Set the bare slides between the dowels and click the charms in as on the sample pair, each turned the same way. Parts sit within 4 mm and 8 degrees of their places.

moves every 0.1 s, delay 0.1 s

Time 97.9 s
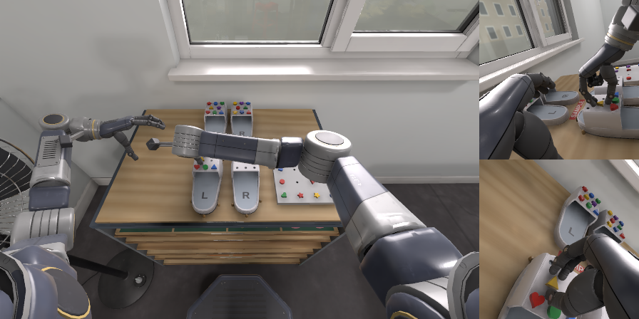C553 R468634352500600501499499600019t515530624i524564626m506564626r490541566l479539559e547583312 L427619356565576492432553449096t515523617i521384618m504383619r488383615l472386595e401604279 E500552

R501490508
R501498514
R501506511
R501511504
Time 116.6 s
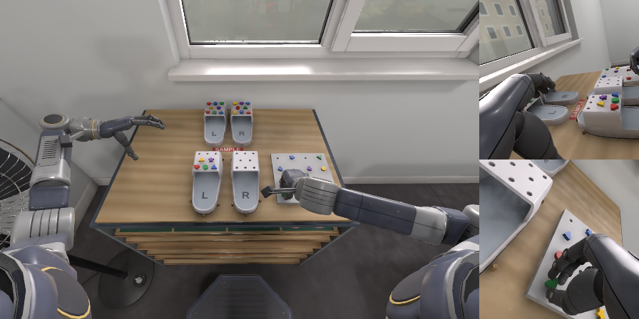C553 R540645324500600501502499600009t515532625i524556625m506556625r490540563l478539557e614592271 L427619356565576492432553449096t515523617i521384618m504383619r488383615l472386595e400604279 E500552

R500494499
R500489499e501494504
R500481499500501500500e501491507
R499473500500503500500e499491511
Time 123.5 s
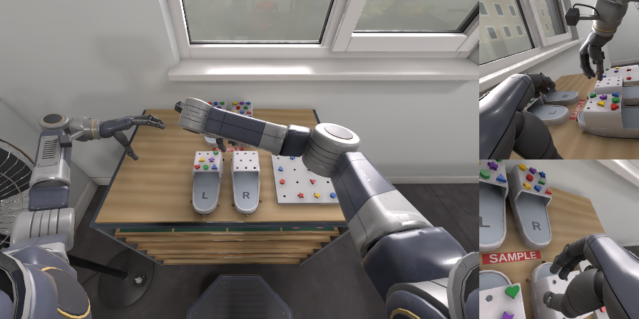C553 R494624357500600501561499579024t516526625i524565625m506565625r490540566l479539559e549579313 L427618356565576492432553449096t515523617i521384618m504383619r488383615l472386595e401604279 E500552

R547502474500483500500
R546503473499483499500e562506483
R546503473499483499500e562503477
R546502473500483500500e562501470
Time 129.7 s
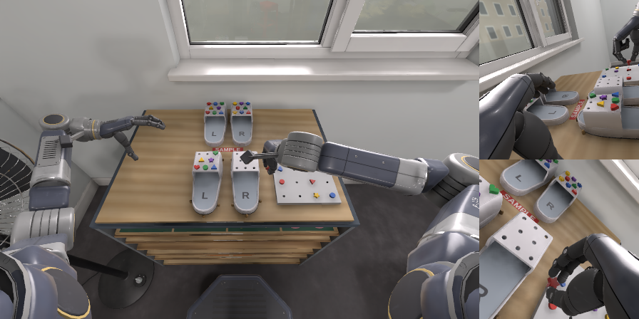C553 R522625336500600500491500600012t515532624i524559625m506559625r490540562l479539557e602580294 L427619356565576492432553449096t515523617i521384618m504383619r488383615l472386595e401604279 E500552

R454499518e453499529
R454499518500502500500e453496525
R454499517501503501500
R455498517501503501500
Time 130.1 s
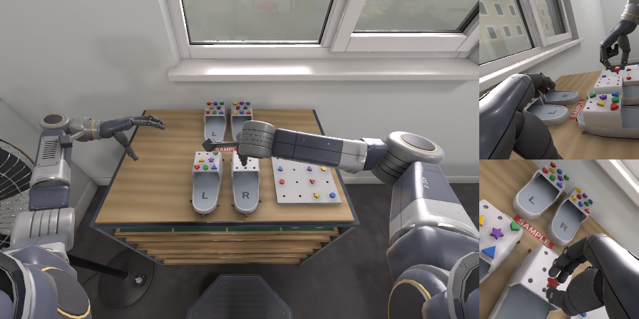C553 R502625344501600500494500600012t515532624i524559625m506559625r490540562l479539557e582579307 L427619356565576492432553449096t515523617i521384618m504383619r488383615l472386595e401604279 E500552

R456498517501502500500
R456499518501502500500e452493509
R457499517500502501500e453491506
R459500516
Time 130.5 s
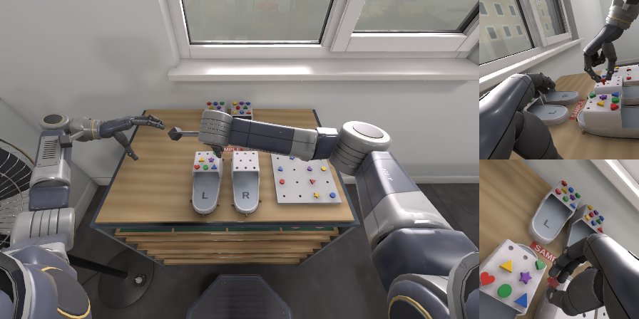C553 R482625352501600501498499600012t515532624i524559625m506559625r490540562l479539557e561577313 L427619356565576492432553449096t515523617i521384618m504383619r488383615l472386595e401604279 E500552

R467501513
R476503509501500500500
R485506506
R492508503
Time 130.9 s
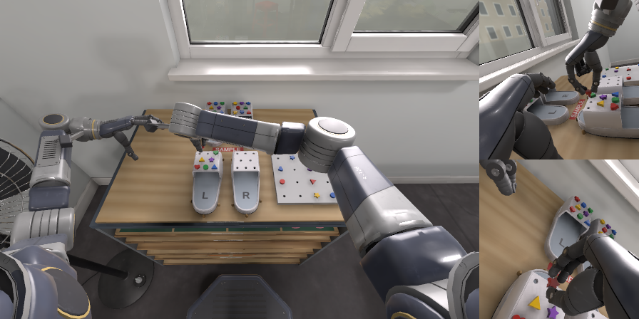C553 R467625359501600500500500600012t515532624i524559625m506559625r490540562l479539557e545575313 L427619356565576492432553449096t515523617i521384618m504383619r488383615l472386595e401604279 E500552

hold
R501501500
hold
hold
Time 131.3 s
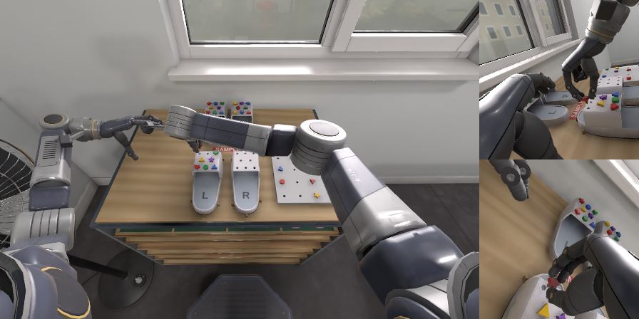C553 R464628360500600501499499600012t515532624i524559625m506559625r490540562l479539557e542576312 L427619356565576492432553449096t515523617i521384618m504383619r488383615l472386595e401604279 E500552

hold
hold
hold
R502498498
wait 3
R501505500
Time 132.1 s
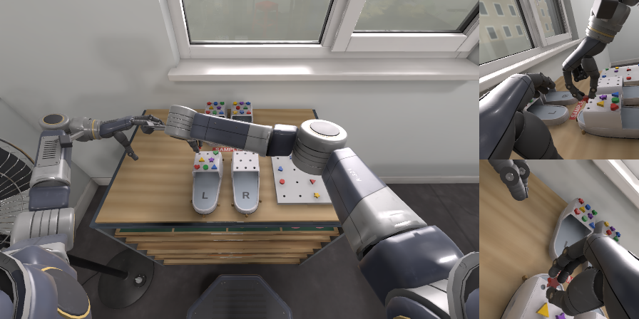C553 R465627359500600501499499600012t515532624i524559625m506559625r490540562l479539557e542576313 L427619356565576492432553449096t515523617i521384618m504383619r488383615l472386595e401604279 E500552

R501511500
R501511499
R501508499
R501506499
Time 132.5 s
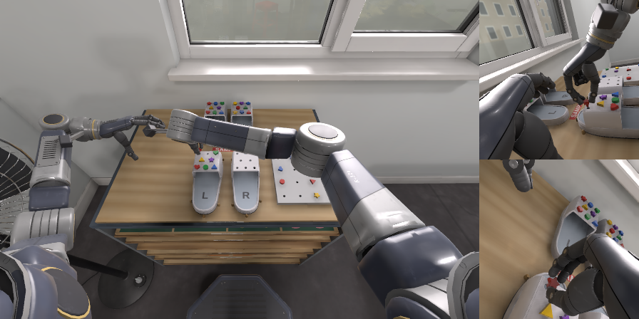C553 R465631360500600501499499600012t515532624i524559625m506559625r490540562l479539557e542578312 L427619356565576492432553449096t515523617i521384618m504383619r488383615l472386595e401604279 E500552

R501505499
R501503499
hold
hold
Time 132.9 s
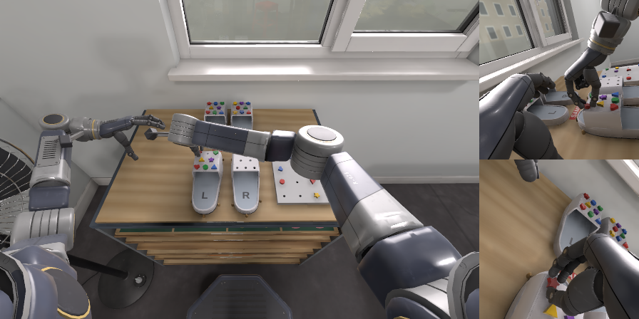C553 R465633360500600501499499600012t515532624i524559625m506559625r490540562l479539557e542580312 L427619356565576492432553449096t515523617i521384618m504383619r488383615l472386595e401604279 E500552

hold
Rt500502500i500499500m500499500
Rt499500500i500499500m500500501
Rt500499500i500502500m500502500
Rt500498500i500503500m500503500
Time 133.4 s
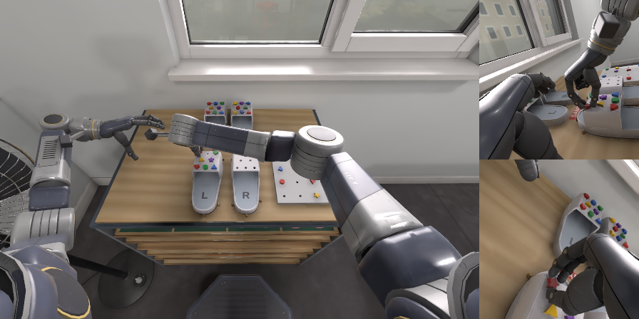C553 R465633360500600501499499600013t515531625i524559625m506559626r490540562l479539557e542580312 L427619356565576492432553449096t515523617i521384618m504383619r488383615l472386595e401604279 E500552

hold
Rm500501500
Rt501500500i500501500m500502500r500500502l500500501
Rt500501500l500500502
Ri500501500
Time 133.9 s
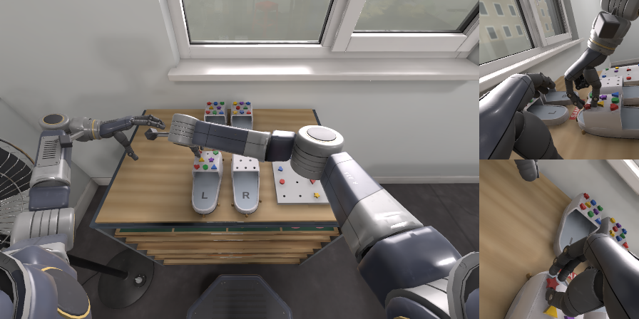C553 R465633360500600501499499600018t515529625i524562625m506562625r490540563l478539557e542580312 L427619356565576492432553449096t515523617i521384618m504383619r488383615l472386595e401604279 E500552

Rr500500502l500500502
hold
hold
R501493499r500500501e501494501
R501487500
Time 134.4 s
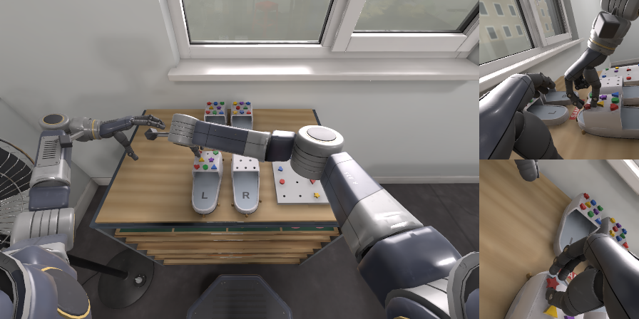C553 R465633360500600501499499600018t515530625i524563625m506563626r490540565l478539559e542580312 L427619356565576492432553449096t515523617i521384618m504383619r488383615l472386595e401604279 E500552

R501490508
R500499515501501501500
R500507512
R500512503
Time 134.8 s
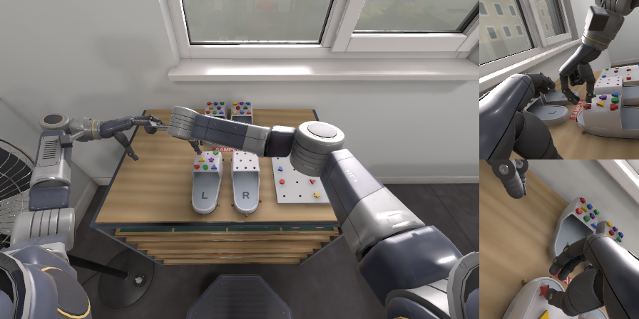C553 R465631364500600501500499600018t515530625i524563625m506563626r490540566l478539559e541577312 L427619356565576492432553449096t515523617i521384618m504383619r488383615l472386595e401604279 E500552

R501513499
R502516498t501500500
R503517499
Rt502499500
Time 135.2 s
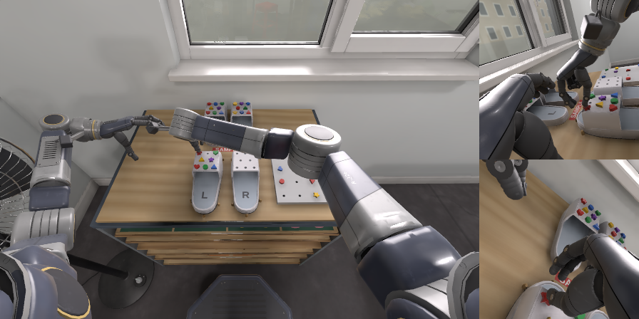C553 R464633366499600502500498600017t514531624i524563625m506563626r490540566l478539559e540579313 L427619357565576492432553449096t515523617i521384618m504383619r488383615l472386595e401604280 E500552

Rt502498501
Rt503498501
R503514500t503496501i500502500m500502500
R503507500
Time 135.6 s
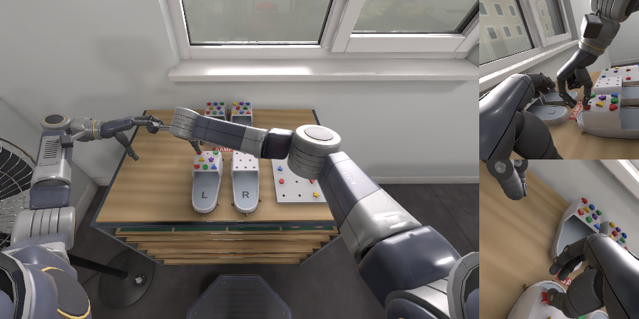C553 R464633366498600501500499600017t513531623i524563625m506563626r490540566l478539559e540579313 L427619357565576492432553449096t515523617i521384618m504383619r488383615l472386595e401604280 E500552

R505497499t503496502e504495502
R512484495t503496502
R522474490t501497501
R536478485t499501500
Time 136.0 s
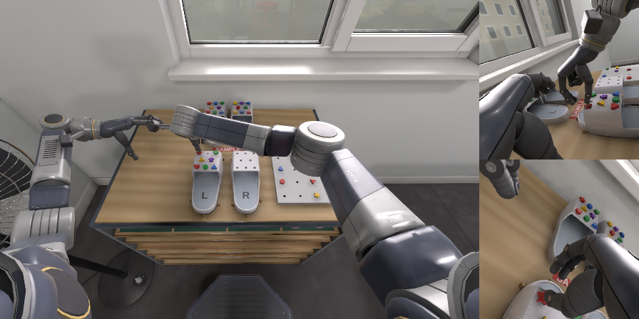C553 R466630364500600501500499600023t517527625i524565625m506565626r490540566l478539559e543577312 L427619356565576492432553449096t515523617i521384618m504383619r488383615l472386595e401604278 E500552

R545489483t498502499e546501501
R549498483e549504497
R549501483e550505493
R549502482e548505490
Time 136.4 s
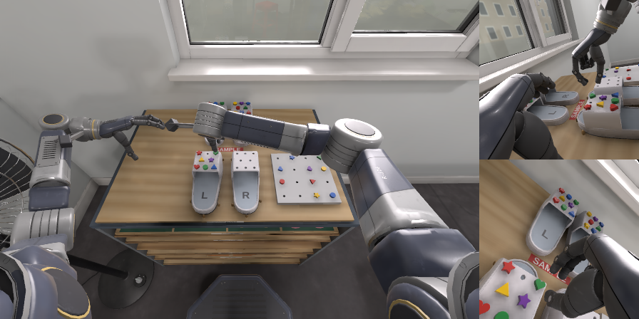C553 R483624358499600502500498600022t515528625i524565625m506565626r490540566l478539559e562577313 L427619356565576492432553449096t515523617i521384618m504383619r488383615l472386595e401604279 E500552

R549502482e547506486
R550502482e547505482
R550501482e547504478
R549501482e545503475
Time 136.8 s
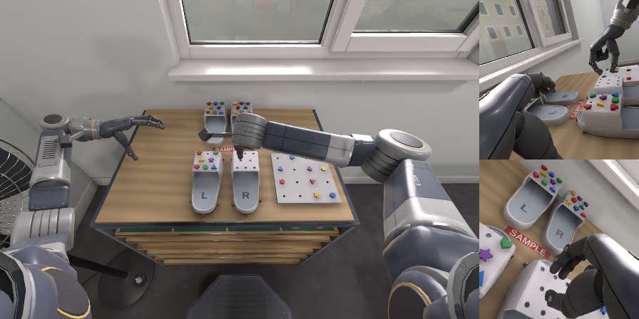C553 R505625350499600502500498600022t515528624i524565625m506565626r490540566l478539559e583579307 L427619356565576492432553449096t515523617i521384618m504383619r488383615l472386595e401604279 E500552

R549502482e544502471
R549502482e543502466
R549501482e541502461
R549501483e539499457
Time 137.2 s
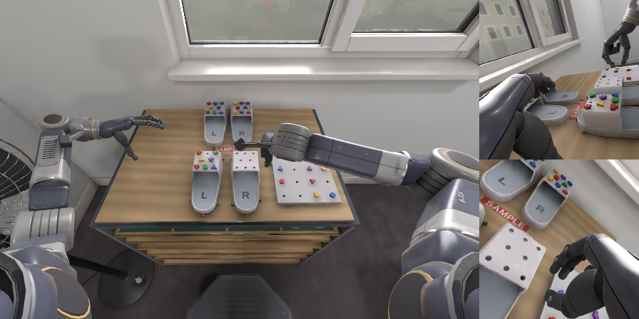C553 R526626343499600502500498600022t515528624i524565625m506565626r490540566l478539559e603580293 L427619356565576492432553449096t515523617i521384618m504383619r488383615l472386595e401604279 E500552

R549502483e536497453
R549501483e533496449
R549501482e528495446
R548502482e523493444
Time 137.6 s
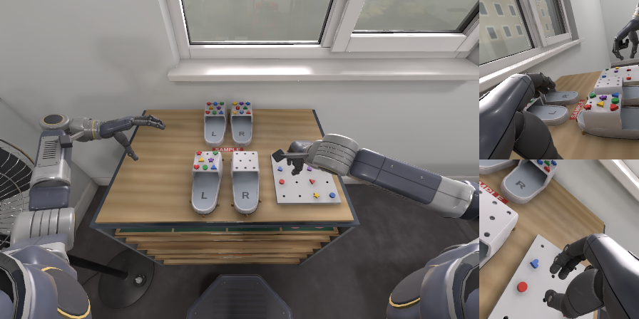C553 R547627336499600502500498600022t515528624i524565625m506565626r490540566l478539559e618580273 L427619356565576492432553449096t515523617i521384618m504383619r488383615l472386595e400604279 E500552

R548502482
R549503482
R547506483
R539517486
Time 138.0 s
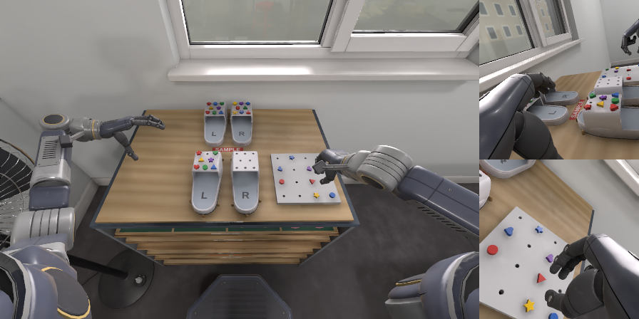C553 R568628328499600502500498600022t515528624i524565625m506565626r490540566l478539559e626577246 L427619356565576492432553449096t515523617i521384618m504383619r488383615l472386595e400604279 E500552

R528527490e498504470
R515529494
R505524497
R501513499
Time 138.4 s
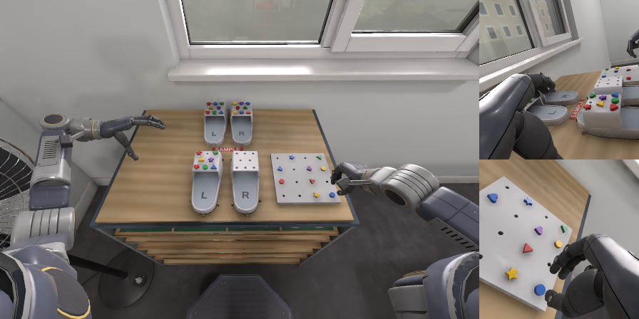C553 R580638324499600502500498600022t515528624i524565625m506565626r490540566l478539559e626578232 L427619357565576492432553449096t515523617i521384618m504383619r488383615l472386595e400604279 E500552

hold
R500500499
hold
R500501499
R500506499500499499500
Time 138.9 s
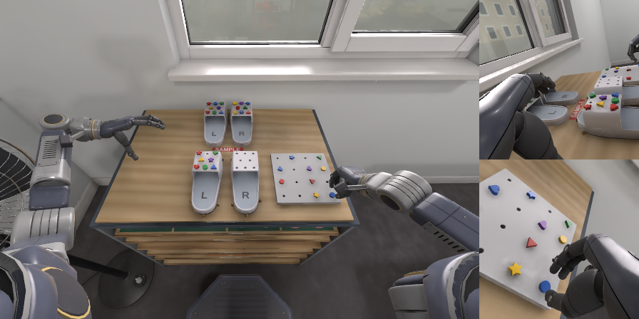C553 R580641324499600502500498600022t515528624i524565625m506565626r490540566l478539559e625581231 L427619356565576492432553449096t515523617i521384618m504383619r488383615l472386595e400604279 E500552

R500511499
R499512499
R499509499500500500500
R500507499
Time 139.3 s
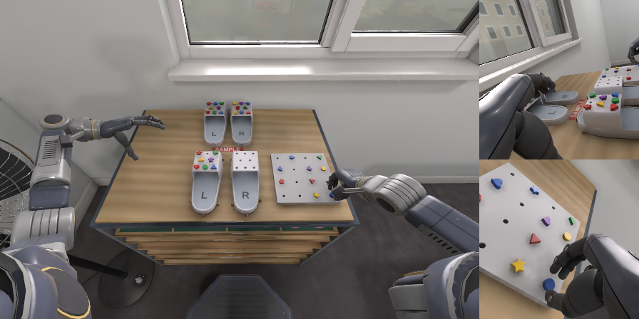C553 R580645324500600502499498600022t515528624i524565625m506565626r490540566l478539559e624583231 L427619356565576492432553449096t515523617i521384618m504383619r488383615l472386595e400604279 E500552

R500506499
hold
hold
hold
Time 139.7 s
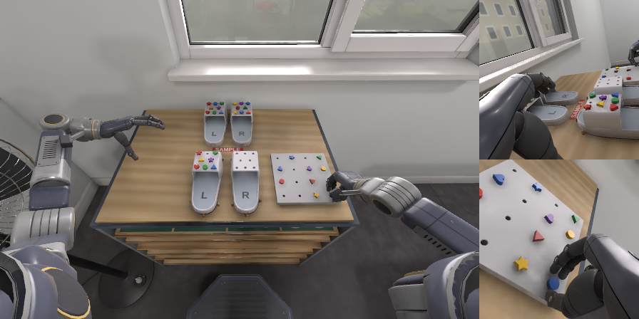C553 R580647324500600501499499600022t515528624i524565625m506565626r490540566l478539559e624585231 L427619357565576492432553449096t515523617i521384618m504383619r488383615l472386595e400604279 E500552

Rt500503500i500496500m500495500
Rt500504500i500495500m500494500
Rm500494500
Rt500505500i500495500m500494500
Rt501505500i500495500m500494500
